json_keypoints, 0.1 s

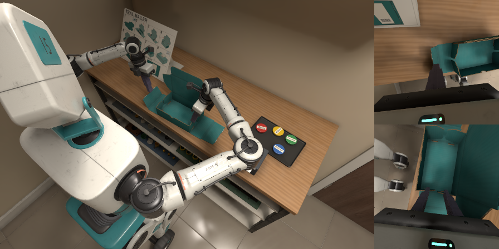R 506 -83 871, 0 27 -96, 100 3 1, 47. L 498 216 888, 1 -15 -99, 2 -99 15, 0. Base. Camera -5 -419 1701, 44 34 -83, 59 -81 -2
{"right": {"points": [505.3, -116.1, 986.8, 472.3, -84.5, 870.9, 539.0, -82.4, 871.7]}, "left": {"points": [497.1, 234.3, 1006.9, 498.5, 206.0, 889.8, 498.0, 225.7, 886.8]}, "base": [0.0, 0.0, 0.000]}

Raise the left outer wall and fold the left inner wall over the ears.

{"right": {"points": [504.5, -116.0, 974.6, 469.3, -85.9, 858.8, 537.2, -83.8, 858.6]}, "left": {"points": [497.2, 277.1, 977.6, 498.4, 240.1, 863.0, 497.9, 259.6, 858.4]}}
